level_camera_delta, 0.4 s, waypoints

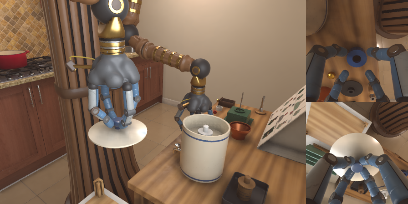R -94 269 505, 0 100 0, 77 0 64, 24, tips 0 -20 178, 21 1 178, 0 23 179, -23 2 179. L 193 490 840, 0 100 1, -100 0 3, 71, tips 0 46 179, 46 0 179, 0 -45 179, -46 0 179. Base. Camera 545, 0 39 92, 100 -1 0

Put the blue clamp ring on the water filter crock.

R500499501500500500486t503522486i476501486m497465476r532502479 L499528501499499500496t500496500i497500500m500503500r504500500 B500500500
